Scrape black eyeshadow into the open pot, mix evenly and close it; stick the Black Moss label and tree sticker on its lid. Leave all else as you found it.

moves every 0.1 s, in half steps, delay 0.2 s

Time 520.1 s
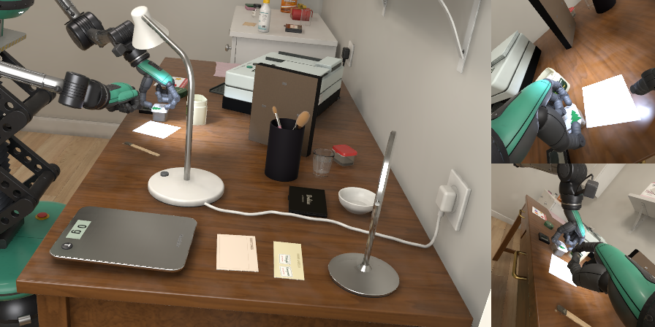C524 R434615573524587544541450576000t533578595i529609622m505540564r490537559l478538555e338558518 L450619611503600493401504509019t517477607i517429607m506457574r490460566l479461560e380587690

hold
hold
hold
hold
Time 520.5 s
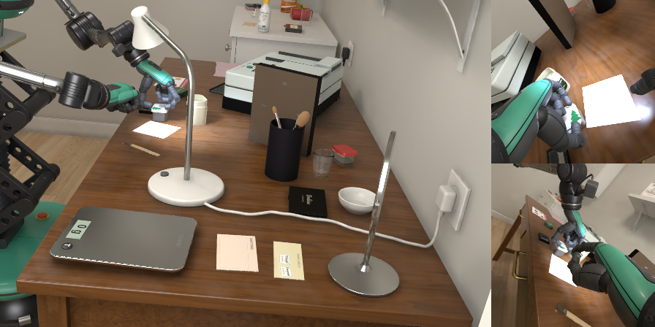C524 R434615573524587544541450576000t533578595i529609622m505540564r490537559l478538555e338558518 L450619611503600493401504509019t517477607i517429607m506457574r490460566l479461560e380587690

hold
L496498500t501495500i501504501
L493498500
L495500501i500505500
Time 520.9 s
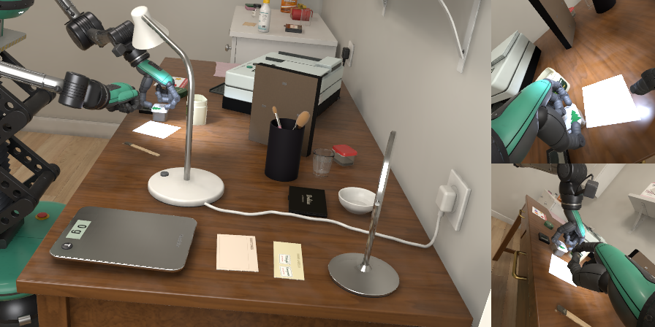C524 R434615573524587544541450576000t533578595i529609622m505540564r490537559l478538555e338558518 L450619611503600493401504509019t517477607i517430607m506457574r490460566l479461560e380587690

Lt500498500i500505500
Li500505500
Lt500501500i500501500
Lt500500499i500502499m500500499r500500499l500500499
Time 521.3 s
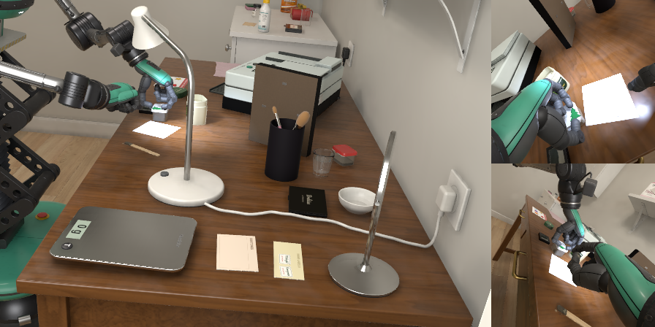C524 R434615573524587544541450576000t533578595i529609622m505540564r490537559l478538555e338558518 L449619611503600493401504509011t517472607i517435608m506457574r490460566l479461560e380587690

Lt500499498i500502498m500500497r500500497l500500497
Lt500497499i501504499l501500497
Lm500500497r500500497
Lm500500497r500500497l501499498
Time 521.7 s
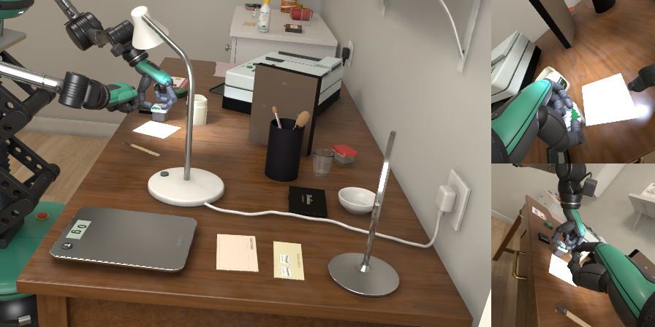C524 R434615573524587544541450576000t533578595i529609622m505540564r490537559l478538555e338558518 L449619611503600493401504509012t517473606i518436608m506457572r490460564l479461558e380587690

Li500504498m500500497l500500498
Lm500500497r500499498l500500498
hold
hold
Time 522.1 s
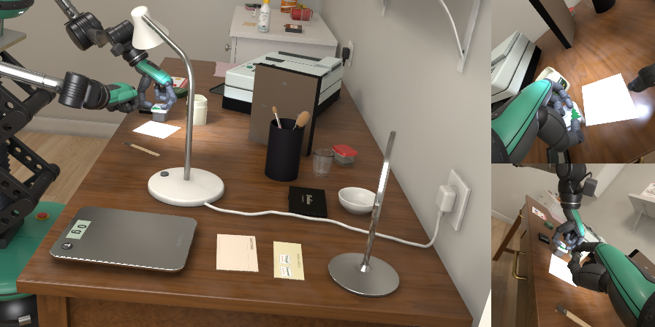C524 R434615573524587544541450576000t533578595i529609622m505540564r490537559l478538555e338558518 L449619611503600493401504509011t517472607i517436608m506457569r490460561l479461555e380587690

Lm500499499r499499499l500499499
hold
L500498500
L500496500
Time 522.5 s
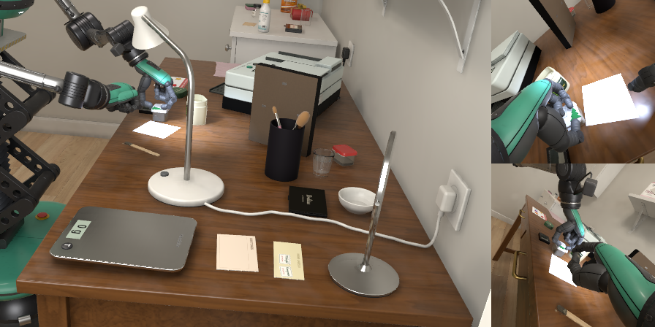C524 R434615573524587544541450576000t533578595i529609622m505540564r490537559l478538555e338558518 L449619611503600493401504509011t517472607i517436608m506456567r490459560l479460554e380587690

L500494500
L500494500
hold
hold
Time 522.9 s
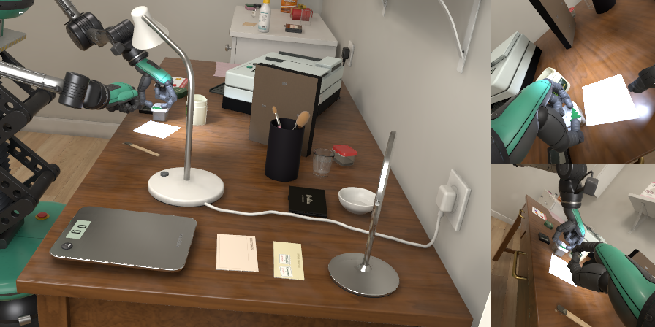C524 R434615573524587544541450576000t533578595i529609622m505540564r490537559l478538555e338558518 L449618611503600493400504509011t517472607i517436608m506456566r490458559l478460554e380587690

hold
hold
hold
hold
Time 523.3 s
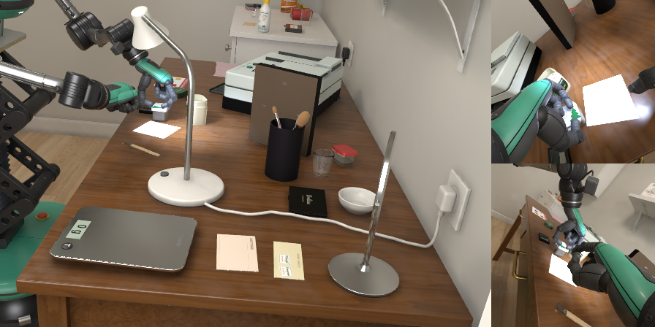C524 R434615573524587544541450576000t533578595i529609622m505540564r490537559l478538555e338558518 L449618611503600493401504509011t517472607i517436608m506456566r490458559l478460554e380587690

hold
hold
hold
L500502500
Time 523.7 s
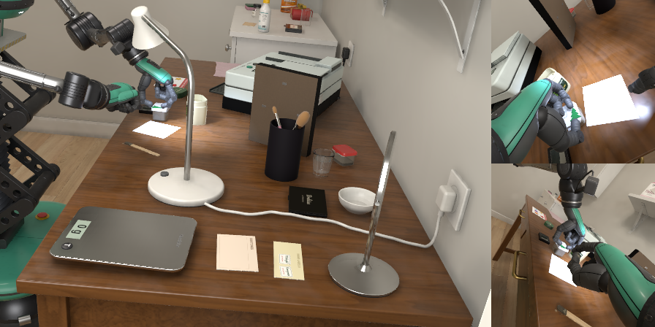C524 R434615573524587544541450576000t533578595i529609622m505540564r490537559l478538555e338558518 L449618611503600493401504509011t517472607i517436608m506456566r490458559l478460554e380587690

L500504500
L497504501
hold
L500500500
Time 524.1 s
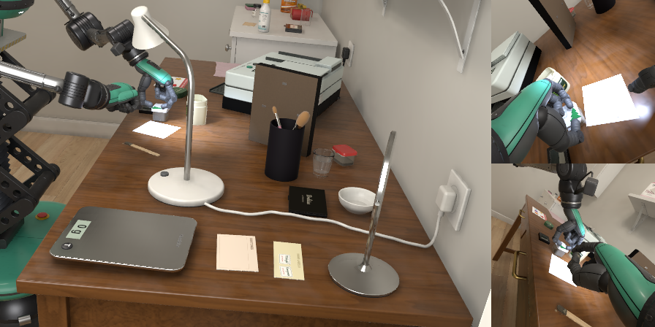C524 R434615573524587544541450576000t533578595i529609622m505540564r490537559l478538555e338558518 L449618611503600493401504509011t517472607i517436608m506456566r490458559l478460554e380587690

hold
hold
hold
hold
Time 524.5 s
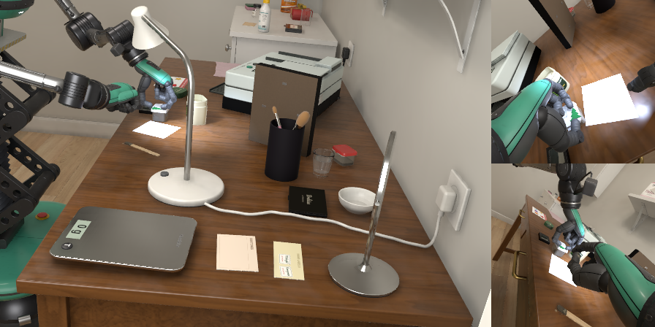C524 R434615573524587544541450576000t533578595i529609622m505540564r490537559l478538555e338558518 L449619611503600493401504509011t517472607i517436608m506456566r490458559l478460554e380587690

hold
hold
hold
hold
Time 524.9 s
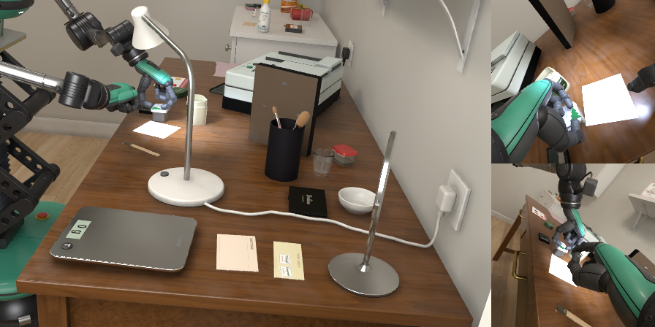C524 R434615573524587544541450576000t533578595i529609622m505540564r490537559l478538555e338558518 L449619611503600493401504509011t517472607i517436608m506456566r490458559l478460554e380587690

hold
hold
Lt500499499i500502499
Lt500501500i500499500
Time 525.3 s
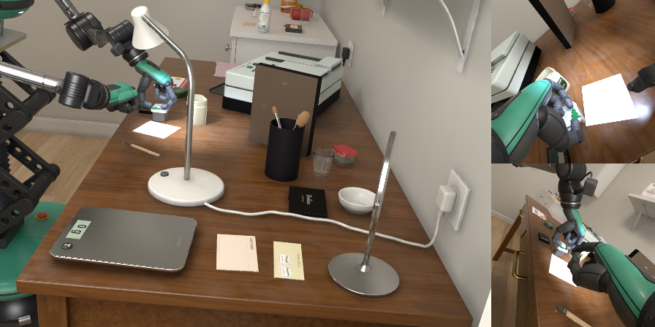C524 R434615573524587544541450576000t533578595i529609622m505540564r490537559l478538555e338558518 L449619611503600493401504509011t517472607i517436608m506456566r490458559l478460554e380587690

hold
Lt500502500i500498500
Lt499505500i499494500m500500503r500500502l500500502
Lt499504500m500501505r500500503
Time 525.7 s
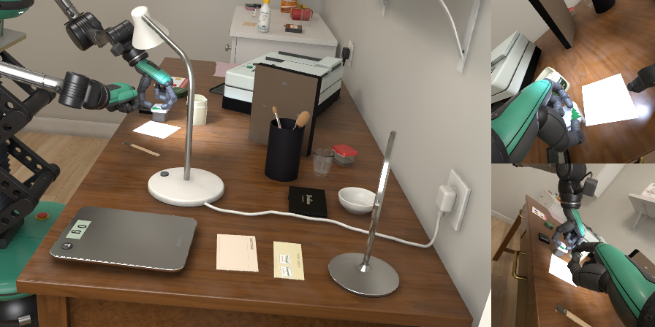C524 R434615573524587544541450576000t533578595i529609622m505540564r490537559l478538555e338558518 L449619611503600493401504509013t517473607i517435608m506456566r490458559l478460554e380587690

Lm500500505r500499503
Li500499499m500500504r500500502l500500502
Lm500500503r500500502
Lt501499499r500500502l500500502
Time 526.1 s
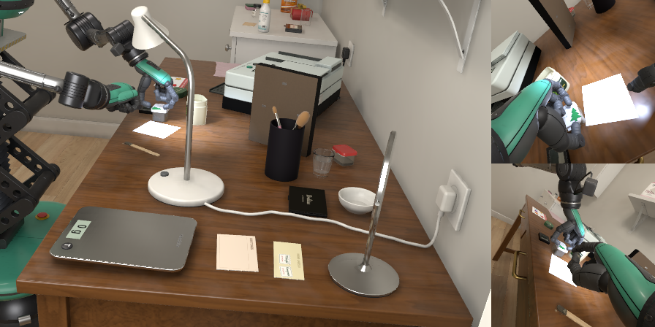C524 R434615573524587544541450576000t533578595i529609622m505540564r490537559l478538555e338558518 L449619611503600493401504509019t516477607i517429608m506456571r490458562l478460556e380587690

Lr500500502
Le504496505
L500492500r500501501l501500501
L501484503
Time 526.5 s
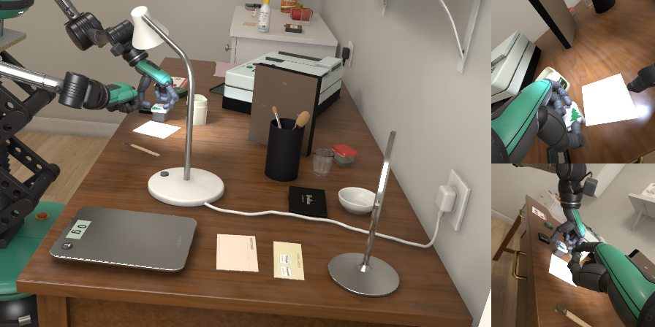C524 R434615573524587544541450576000t533578595i529609622m505540564r490537559l478538555e338558518 L449619611503600493401504509019t517477606i517429607m506456574r490458565l478460558e380587690

L499468509r500501501l501501501
L501452522
L501458526500508500500
L501478526500520500500
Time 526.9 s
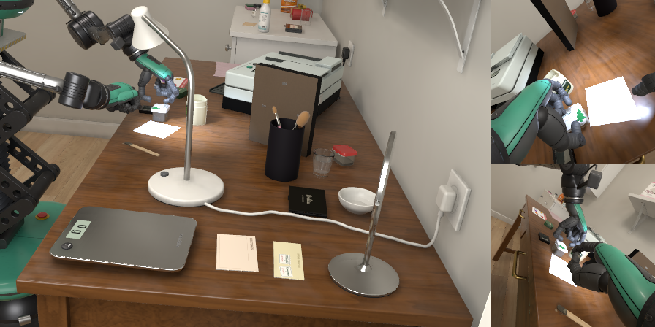C524 R434615572524587544541450576000t533578595i529609622m505540564r490537559l478538555e338558518 L449615612503600493401504509018t517476606i517429607m506456574r490459566l479460559e381586691

L501490522499530497500
L500494521499532497500
L498496520499532497500
L498498520501534498500
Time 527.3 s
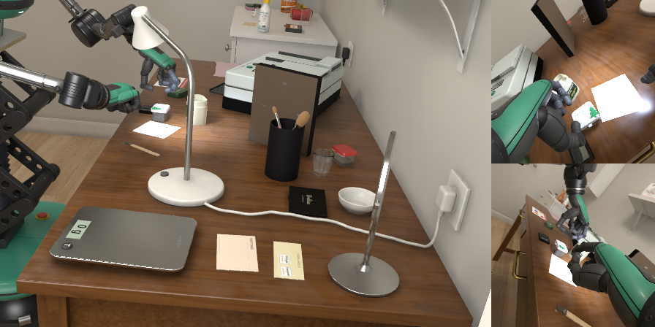C524 R434615573524587544541450576000t533578595i529609622m505540564r490537559l478538555e338558518 L450609617504600493403505522018t517476606i517429607m506456574r490460566l479461559e382586698

L499500522501534498500e505488544
L499498525499532497500
L499498525499532497500
L499500522499532497500
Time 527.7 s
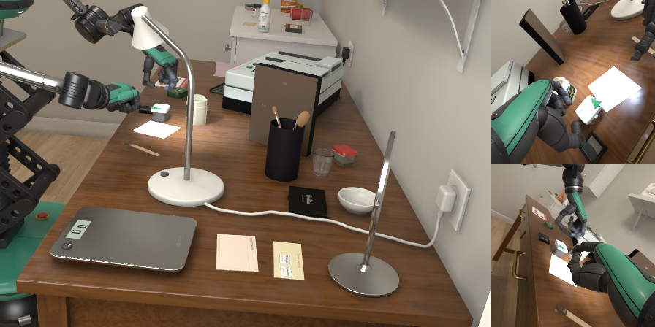C524 R434615573524587544541450576000t533578595i529609622m505540564r490537559l478538555e338558518 L449609622504600493413507549018t517476606i517429607m506456574r490460566l479461559e382585707

L499500522499532497500
L499498522501534498500
L499498522501534498500
L499498522499532497500
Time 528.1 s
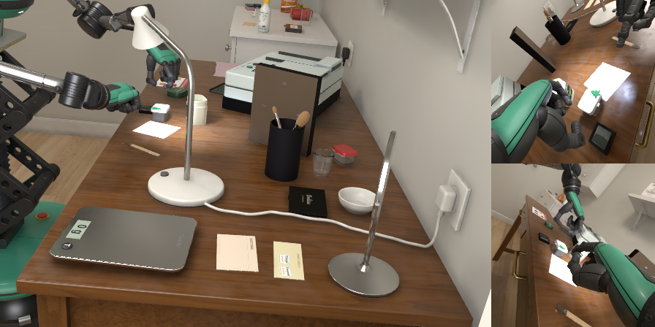C524 R434615573524587544541450576000t533578595i529609622m505540564r490537559l478538555e338558518 L449609627504600493428508569018t517476606i517429607m506456574r490460566l479461559e382582715

L498500524499532497500
L498500524501532498500
L500498516500524500500
L500498507
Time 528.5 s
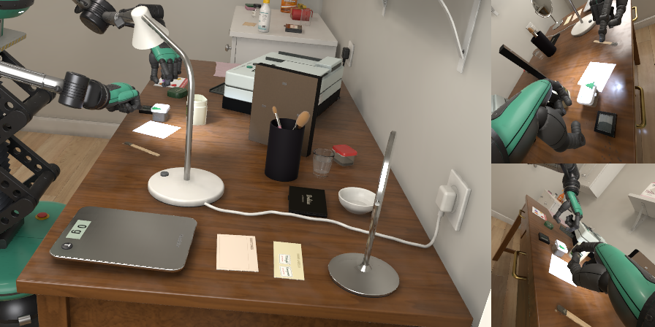C524 R434615573524587544541450576000t533578595i529609622m505540564r490537559l478538555e338558518 L449608632505600492445509583018t517476606i517429607m506456574r490460566l479461559e383580721

hold
hold
hold
hold
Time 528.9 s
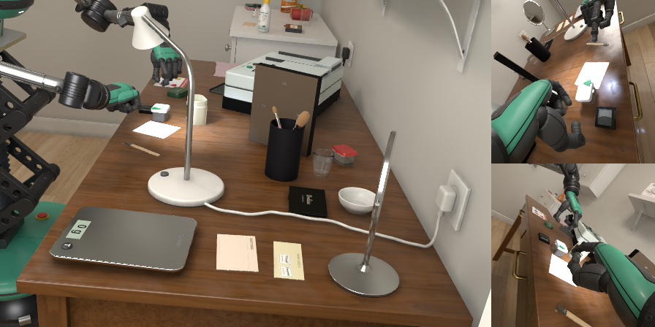C524 R434615573524587544541450576000t533578595i529609622m505540564r490537559l478538555e338558518 L449608634504600492454509588018t517476606i517429607m506456574r490460566l479461559e383578723

Lt500500501i500499501
Lt516492504i499489506m500500508r500500502
Lt538474500i500467509m498487535r500499520l500501507
Lt547455488i505443498m497441550r496469550l496491531
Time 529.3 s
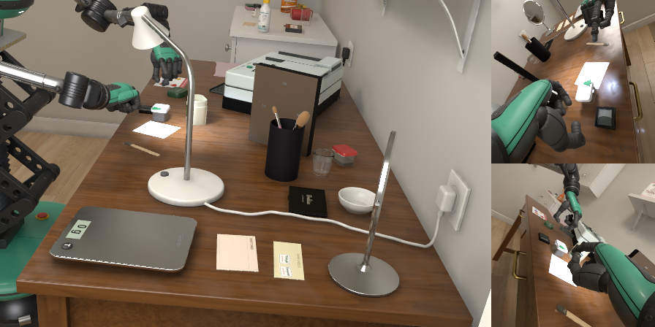C524 R434615573524587544541450576000t533578595i529609622m505540564r490537559l478538555e338558518 L449608634504600492454509588018t517476606i517429608m506456574r490460566l479461559e383578722

Lt533443473i507446488m498398522r493417542l486455544
Lt503444467i509464482m500411495r493400508l480425523
Lt493463475i506488491r497433486l483431496
Lt489482487i504496496r500482490l492466486
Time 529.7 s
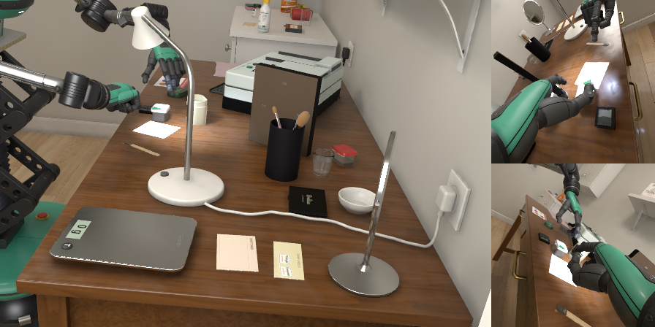C524 R434615573524587544541450576000t533578595i529609622m505540564r490537559l478538555e338558518 L449608634504600492453509588037t571424592i521367607m503377623r484404621l469436603e383578722

Lt494497499i502504503m501509506r501500500l500491493
Lt493508511i502514512m501554519r502531515l503509506
Lt488516518i502520515m501597494r505580503l509544513
Lt479520517i502523515m501590452r506594462l517575488
